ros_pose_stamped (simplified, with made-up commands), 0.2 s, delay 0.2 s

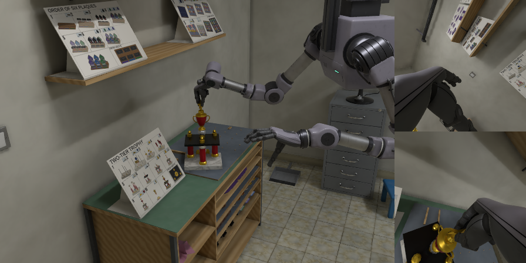R 592 -459 364, 1 1 -100, 52 -85 -1, 1, tips 12 37 124, 21 51 125, 5 53 125, -12 41 57, -27 38 53. L 421 286 427, 76 4 -65, -65 20 -74, 96, tips 15 12 123, 26 -105 124, 5 -106 125, -16 -106 122, -40 -102 103. Base. Camera 649 1405 975, -2 -92 -38, -100 4 -4
right_pose: {position: {x: 0.5916, y: -0.4590, z: 0.3639}, orientation: {x: -0.962, y: -0.272, z: -0.005, w: 0.006}}
right_gripper: {position: 0.0007}
right_thumb: {thumb_x: 0.0116, thumb_y: 0.0365, thumb_z: 0.1235}
right_index: {index_x: 0.0208, index_y: 0.0515, index_z: 0.1252}
right_middle: {middle_x: 0.0050, middle_y: 0.0529, middle_z: 0.1245}
right_ring: {ring_x: -0.0116, ring_y: 0.0409, ring_z: 0.0571}
right_little: {little_x: -0.0273, little_y: 0.0382, little_z: 0.0530}
left_pose: {position: {x: 0.4206, y: 0.2855, z: 0.4269}, orientation: {x: -0.581, y: 0.700, z: -0.248, w: 0.334}}
left_gripper: {position: 0.0960}
left_thumb: {thumb_x: 0.0150, thumb_y: 0.0120, thumb_z: 0.1231}
left_index: {index_x: 0.0259, index_y: -0.1054, index_z: 0.1244}
left_middle: {middle_x: 0.0050, middle_y: -0.1062, middle_z: 0.1253}
left_ring: {ring_x: -0.0161, ring_y: -0.1064, ring_z: 0.1217}
left_little: {little_x: -0.0397, little_y: -0.1020, little_z: 0.1032}
base: {forward: 0.0000, left: 0.0000, turn_left: 0.000}

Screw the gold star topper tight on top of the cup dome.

right_pose: {position: {x: 0.5915, y: -0.4585, z: 0.3647}, orientation: {x: -1.000, y: 0.016, z: -0.005, w: 0.004}}
right_gripper: {position: 0.0000}
right_thumb: {thumb_x: 0.0216, thumb_y: 0.0725, thumb_z: 0.1045}
right_index: {index_x: 0.0189, index_y: 0.0327, index_z: 0.1162}
right_middle: {middle_x: 0.0050, middle_y: 0.0356, middle_z: 0.1144}
right_ring: {ring_x: -0.0114, ring_y: 0.0411, ring_z: 0.0566}
right_little: {little_x: -0.0273, little_y: 0.0392, little_z: 0.0510}
left_pose: {position: {x: 0.4204, y: 0.2857, z: 0.4269}, orientation: {x: -0.580, y: 0.700, z: -0.248, w: 0.334}}
base: {forward: 0.0000, left: 0.0001, turn_left: 0.000}
